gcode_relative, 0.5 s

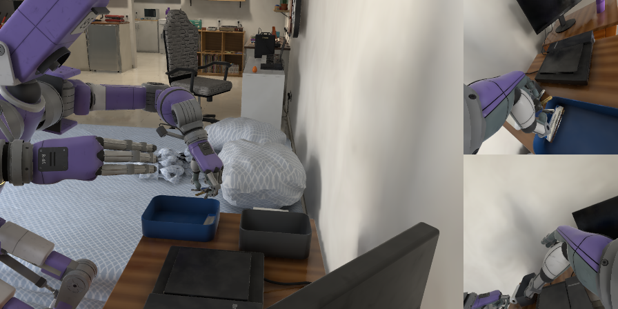R 462 -250 350, 42 83 -37, 90 -33 29, 96, tips 15 -12 123, 21 106 124, 4 106 125, -13 107 122. L 550 80 120, 0 -1 -100, -70 71 -1, 25, tips 16 -19 107, 16 -74 108, 6 -44 68, -10 -41 60. Camera 689 -830 590, -7 93 -36, 100 9 3

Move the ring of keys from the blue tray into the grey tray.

T2 G91 G1 X98.9 Y-21.8 Z0.0 A-0.1 B-0.2 C20.6 S9.8
